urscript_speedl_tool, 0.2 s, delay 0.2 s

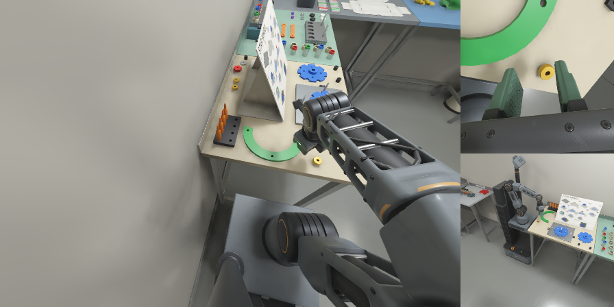R 252 417 273, 29 94 19, 83 -35 43, 42. Base. Head 12 60. Camera 497, 0 87 50, 100 0 0

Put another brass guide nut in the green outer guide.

speedl(in_tool([0.117, -0.002, -0.059, -0.32, 0.07, -1.40]), a=5)
rq_move(142)
set_base([0.000, 0.000, 0.00])
set_head([0.00, 0.00])
